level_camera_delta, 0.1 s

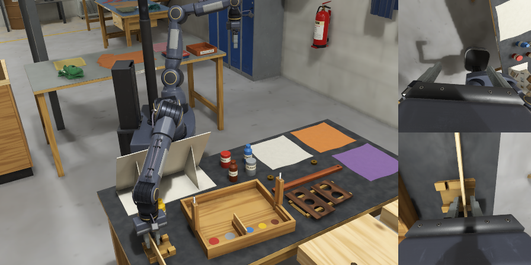R -212 1005 1028, 0 100 -1, -90 0 -43, 26. L 169 578 2074, 0 100 0, 0 0 -100, 110. Base. Camera 1060, -2 48 88, 100 4 0

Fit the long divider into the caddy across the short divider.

R500500500500500500477 L500500500500500500500 B500500500
